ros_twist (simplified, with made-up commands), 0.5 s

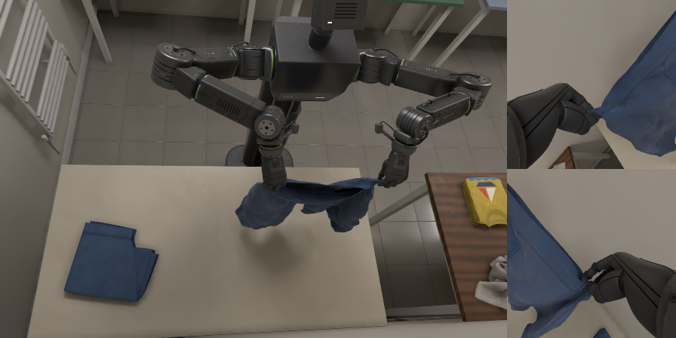R 474 -160 542, 0 0 -100, 98 21 0, 0, tips 13 42 101, 25 46 105, 3 48 105, -11 42 102, -24 43 92. L 473 167 541, 0 1 -100, -98 21 0, 0, tips 16 -41 101, 14 -53 106, 4 -42 103, -10 -42 102, -23 -44 92. Base. Camera 827 -359 1445, -40 14 -91, 7 99 12

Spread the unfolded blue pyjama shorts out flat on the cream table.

right_twist: {linear: {x: 0.000, y: 0.000, z: 0.000}, angular: {x: 0.00, y: 0.00, z: 0.00}}
right_gripper: {position: 0.000}
right_thumb: {thumb_x: 0.000, thumb_y: 0.000, thumb_z: 0.000}
right_index: {index_x: 0.000, index_y: 0.000, index_z: 0.000}
right_middle: {middle_x: 0.000, middle_y: 0.000, middle_z: 0.000}
right_ring: {ring_x: 0.000, ring_y: 0.000, ring_z: 0.000}
right_little: {little_x: 0.000, little_y: 0.000, little_z: 0.000}
left_twist: {linear: {x: 0.000, y: 0.000, z: 0.000}, angular: {x: 0.00, y: 0.00, z: 0.00}}
left_gripper: {position: 0.000}
left_thumb: {thumb_x: 0.000, thumb_y: 0.000, thumb_z: 0.000}
left_index: {index_x: 0.000, index_y: 0.000, index_z: 0.000}
left_middle: {middle_x: 0.000, middle_y: 0.000, middle_z: 0.000}
left_ring: {ring_x: 0.000, ring_y: 0.000, ring_z: 0.000}
left_little: {little_x: 0.000, little_y: 0.000, little_z: 0.000}
cmd_vel: {linear: {x: 0.000, y: 0.000}, angular: {z: 0.000}}
